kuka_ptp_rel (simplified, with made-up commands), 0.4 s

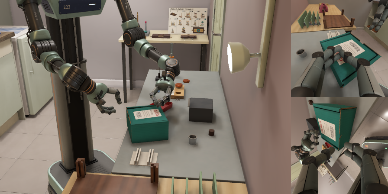R joints 26 3 64 48 -90 103, 557 -93 950, 1 71 -70, -25 -68 -69, 24, tips 0 -21 145, 12 20 146, -12 20 146. L joints 19 4 58 73 -60 -1, 610 94 928, 45 -79 -42, -87 -50 0, 0, tips 0 6 144, 12 -2 146, -12 -2 146. Torso joints 870. Base. Camera 1620 -735 1521, -73 55 -40, 61 79 -1

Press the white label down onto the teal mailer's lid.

R: PTP_REL {A1 -0.18, A2 -0.06, A3 0.38, A4 -0.08, A5 -0.08, A6 0.14}
L: PTP_REL {A1 -0.09, A2 0.03, A3 0.17, A4 0.05, A5 -0.03, A6 0.04}
L: GRIP(0.2)
